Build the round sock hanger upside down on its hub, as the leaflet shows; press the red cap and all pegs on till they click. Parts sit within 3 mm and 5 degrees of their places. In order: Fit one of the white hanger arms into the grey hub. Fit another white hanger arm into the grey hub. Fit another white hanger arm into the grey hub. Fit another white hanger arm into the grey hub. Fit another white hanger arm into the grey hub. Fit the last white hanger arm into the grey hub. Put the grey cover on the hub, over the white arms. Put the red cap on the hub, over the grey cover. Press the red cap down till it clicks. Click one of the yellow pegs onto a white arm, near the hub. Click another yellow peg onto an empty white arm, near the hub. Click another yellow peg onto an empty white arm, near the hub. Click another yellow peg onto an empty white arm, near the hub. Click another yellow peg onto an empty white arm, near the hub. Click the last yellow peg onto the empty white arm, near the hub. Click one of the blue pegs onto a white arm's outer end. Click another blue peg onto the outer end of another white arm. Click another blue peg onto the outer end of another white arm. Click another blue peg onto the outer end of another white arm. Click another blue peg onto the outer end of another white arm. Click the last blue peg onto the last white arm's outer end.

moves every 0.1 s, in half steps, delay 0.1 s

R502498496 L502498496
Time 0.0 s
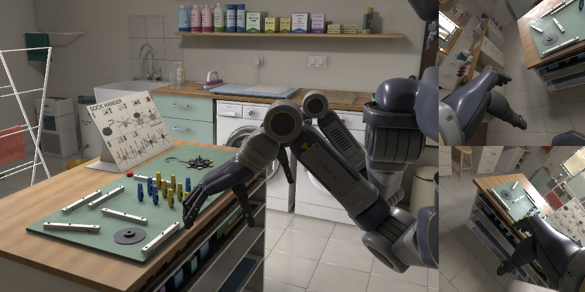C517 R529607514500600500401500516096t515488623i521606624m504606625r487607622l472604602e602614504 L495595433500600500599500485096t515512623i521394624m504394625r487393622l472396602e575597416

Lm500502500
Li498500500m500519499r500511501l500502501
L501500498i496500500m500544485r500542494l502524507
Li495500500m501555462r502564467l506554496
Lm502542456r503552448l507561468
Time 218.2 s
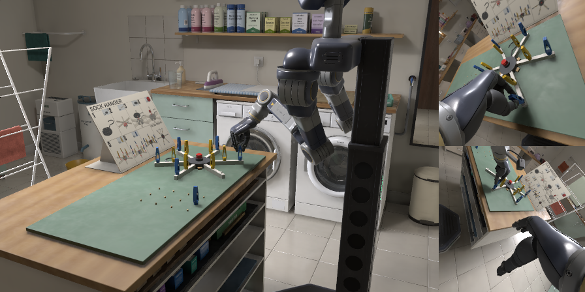C517 R581609721500600500405500468096t515488623i521606624m504606625r487607622l472604602e638610691 L518631658501600500600499505002t515466624i516443625m507455563r490457556l478459551e583613600

L501494503499496502500
L501496503500496500500
L500498500
hold
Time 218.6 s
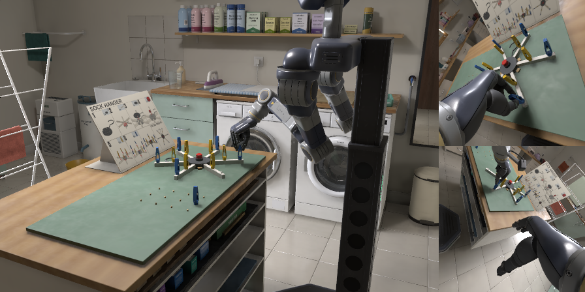C517 R581609721500600500405500468096t515488623i521606624m504606625r487607622l472604602e638610691 L518630659501600500600499507002t515466624i516442626m507455563r490457556l478459551e583612601

L501502498
L501504498
hold
hold
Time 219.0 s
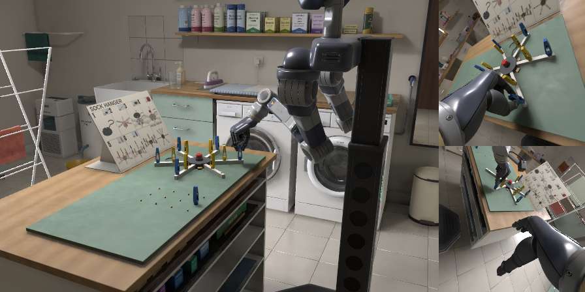C517 R581609721500600500405500468096t515488623i521606624m504606625r487607622l472604602e638610691 L518631659501600500600499507003t515466624i516443626m507455563r490457556l478459551e583612601

hold
L502502496t501494498i501506498
Lt500499500i500501500
Lt500502500i500498500
L499498497t500501500i500499500
L500486496t500502500i500498500e508494506
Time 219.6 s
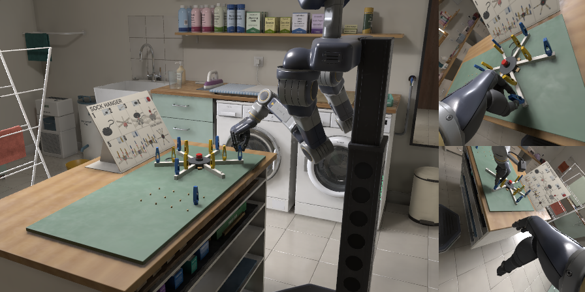C517 R581609721500600500405500468096t515488623i521606624m504606625r487607622l472604602e638610691 L518631659501600500600499507004t515468624i516441626m507455563r490457556l478459551e583612601

L499470493500506500500t500502500i499497500e509492509
L494452481502518501500t500506500i499493500m500501504r500501504l501502502e504496502
L489444465502530501500t500503500l501502506
L483456450500544500500t500502500m500502505r500503504
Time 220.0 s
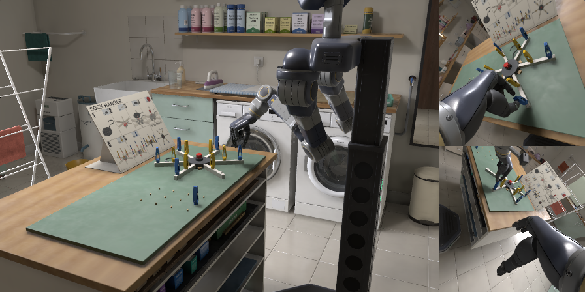C517 R581609722500600500405500468096t515488623i521606624m504606625r487607622l472604602e638610691 L517625658501600500600499501009t515471624i515438626m507456564r490458557l478459551e584611602

L478476439500556500500m499500506r500501505l500501503
L477492433500562500500r500501505l500500502
L477498433500564500500m500499504l500500502
L477498433500564500500
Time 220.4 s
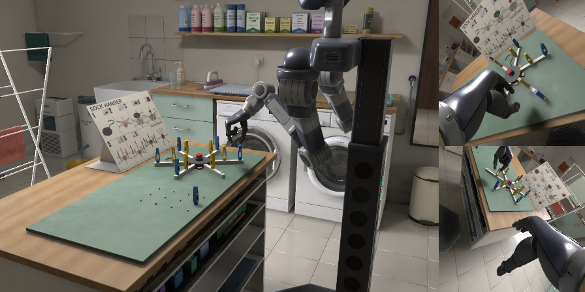C517 R581609721500600500405500468096t515488623i521606624m504606625r487607622l472604602e638610691 L512619646501600500592499462013t515473624i515433626m506457571r490460563l478461557e579617594

L477498433500562500500m500500502r500500501l500500502e463518485
L477498433500562500500r500500501e462510500
L478500439500562500500e457504513
L483500450502548501500e463500519
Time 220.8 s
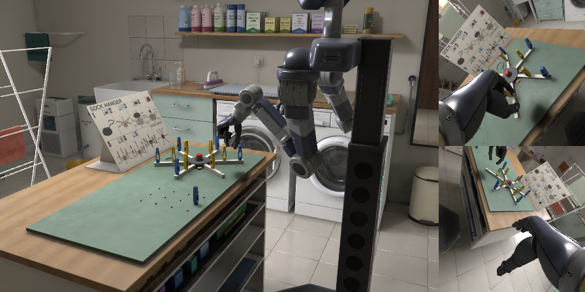C517 R581609721500600500405500468096t515488623i521606624m504606625r487607622l472604602e638610691 L507618631501600500564499423013t515473624i515433626m506457574r490460566l478461559e570622590

L489498465502534501500
L492498473500528500500
L489498474500526500500e462500503
L488498476499524502500e444518461
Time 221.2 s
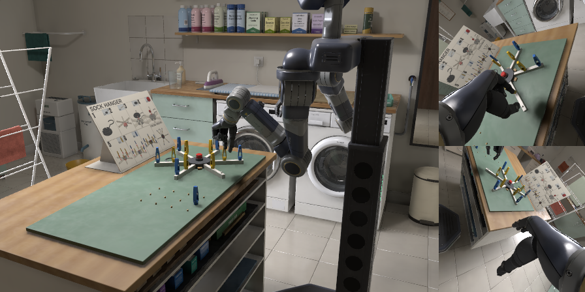C517 R581609721500600500405500468096t515488623i521606624m504606625r487607622l472604602e638610691 L504618623500600500539500408013t515473624i515433626m506457574r490460566l478461560e563621594

L487496477501518503500e435528431
L493500480500514500500e445524425
L500504484499512497500e459514433
L501502485501512498500e469508447
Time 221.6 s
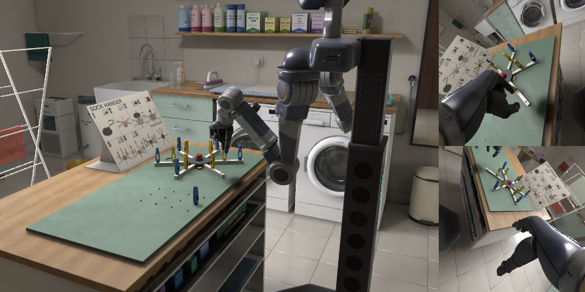C517 R581609721500600500405500468096t515488623i521606624m504606625r487607622l472604602e638610691 L501618618498600500524500403013t515473624i515433626m506457574r490460566l478461560e550626582

L500500484501512498500e473504458
L497500485501512498500e472502463
L496500486500512500500e476500464
L497500485500512500500e478500465
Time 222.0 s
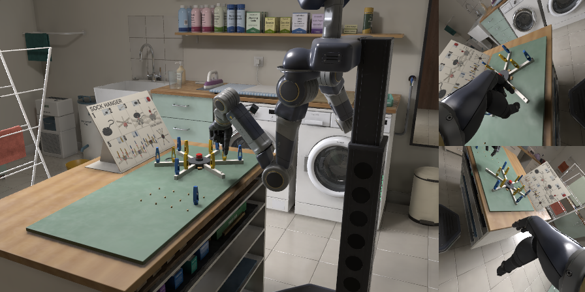C517 R581609721500600500405499468096t515488623i521606624m504606625r487607622l472604602e638610691 L501618616500600500515500401013t515473624i515433626m506457574r490460566l478461560e544627572

L495500484500512500500e479498468
L495500484500512500500e479498468
L493498478502518501500e471494457
L491500470500526500500e463490446
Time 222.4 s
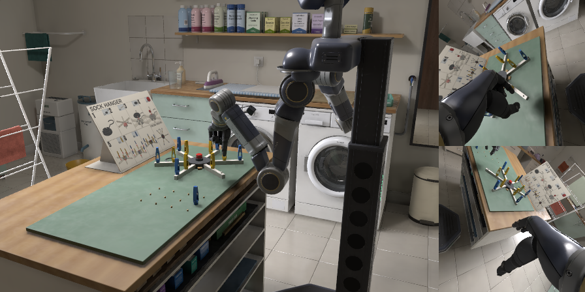C517 R581609721500600500405500468096t515488623i521606624m504606625r487607622l472604602e638610691 L500618613500600499505499400013t515473624i515433626m506457574r490460566l478461560e539626565

L488500467500530500500e460486443
L488500464501530498500e464482444
L486506458501536498500e465478438
L483514452500546500500e466472432
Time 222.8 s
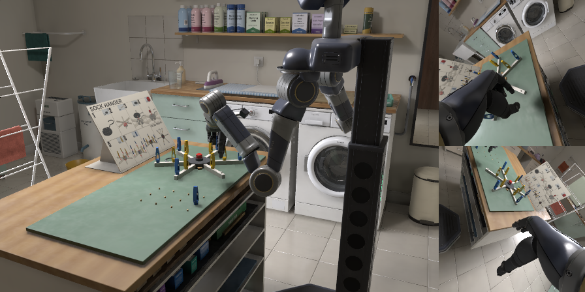C517 R581609721500600500405500468096t515488623i521606624m504606625r487607622l472604602e638610691 L498618606500600500484500401013t515473624i515433626m506457574r490460566l478461560e531624553

L485514456500540500500e472474442
L491510470500526500500e482480461
L497506485500514500500e491488479
hold
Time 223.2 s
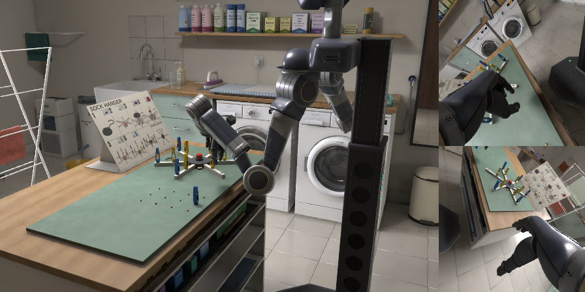C517 R581608721500600500405500468096t515488623i521606624m504606625r487607622l472604602e638610691 L495621597500600500456500410013t515473624i515433626m506457574r490460566l478461560e526618540

hold
hold
hold
hold
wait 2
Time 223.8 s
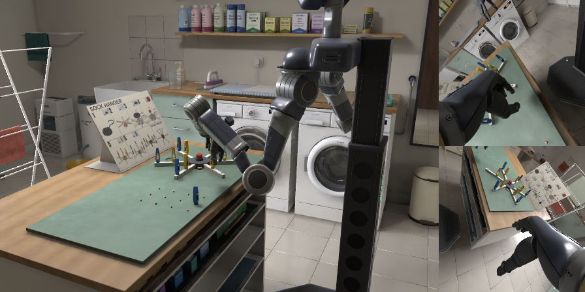C517 R581609721500600500405500468096t515488623i521606624m504606625r487607622l472604602e638610691 L494621597500600500455500411013t515473624i515433626m506457574r490460566l478461560e525618540

B500502500
B500511500
B500525500
B501539500
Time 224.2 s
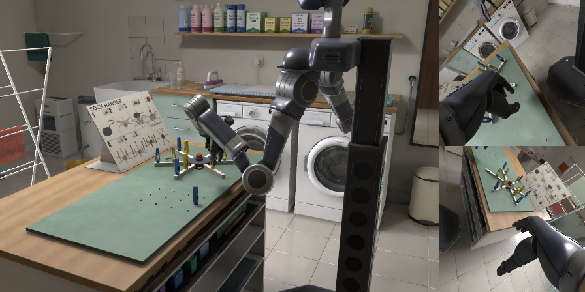C517 R580609720499600499405499468096t515488623i521606624m504606625r487607622l472604602e637610689 L494621596500600499455499411013t515473624i515433626m506457574r490460566l478461560e525618538

B501550500
B501555500
B501555500
B501549499
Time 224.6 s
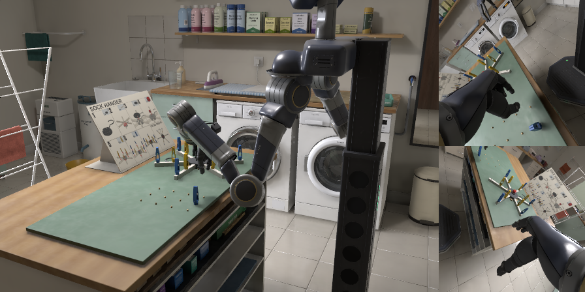C517 R567608695500600500405500468096t515488623i521606624m504606625r487607622l472604602e625610666 L481622571500600500455500411013t515473624i515433626m506457574r490460566l478461560e513618515

B501539499
B501525500
B500510500
hold
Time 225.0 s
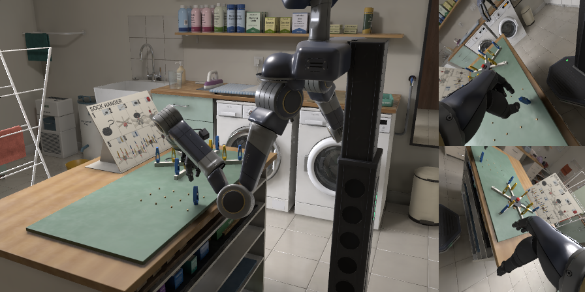C517 R562608684500600500405500468096t515488623i521606624m504606625r487607622l472604602e620610655 L475622561500600500455500411013t515473624i515433626m506457574r490460566l478461560e507618504

hold
hold
hold
hold
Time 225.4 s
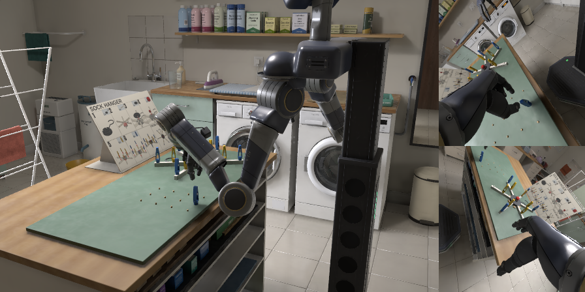C517 R563609686500600500405499468096t515488623i521606624m504606625r487607622l472604602e620610655 L476621562500600500455500411013t515473624i515433626m506457574r490460566l478461560e507618505

hold
hold
hold
L503506499
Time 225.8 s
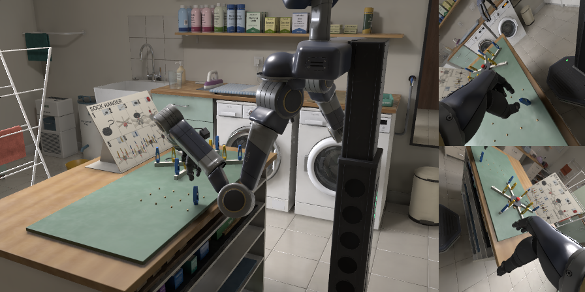C517 R562608686500600500405500468096t515488623i521606624m504606625r487607622l472604602e620610655 L476621562500600500455500411013t515473624i515433626m506457574r490460566l478461560e507618504

L501514498e509500491
L501528498e514500482
L501538498e521502482
L503544499e524504485
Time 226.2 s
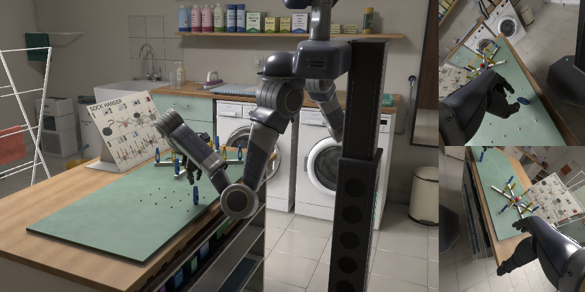C517 R563609686500600500405500468096t515488623i521606624m504606625r487607622l472604602e620610655 L476627562500600500455500411013t515473624i515433626m506457574r490460566l478461560e510618502

L503542499t500496500i500506500e522502485
L503530499e515500485
L501518498t500496500i501507499e508498489
L501508498t500496500i501507499e503500495
